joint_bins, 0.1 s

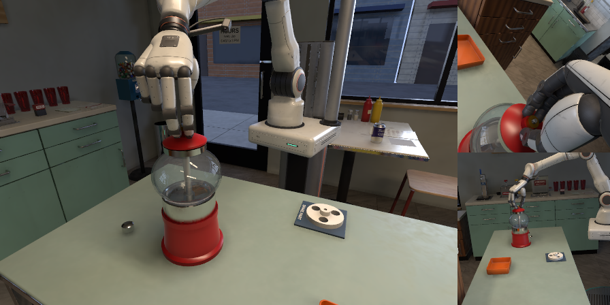R joints 0 18 92 21 53 -74, 699 105 306, 2 2 -100, 76 65 3, 18, tips 22 47 176, 34 85 178, 9 86 177, -14 58 82, -31 59 74. Torso joints 588. Base. Camera 1019 505 450, -70 -61 -38, -65 76 -1

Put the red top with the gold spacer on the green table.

128 127 126 125 131 130 5 128 128 128 128 128 128 128 128 128 128 128 128 128 128 128 128 128 128 128
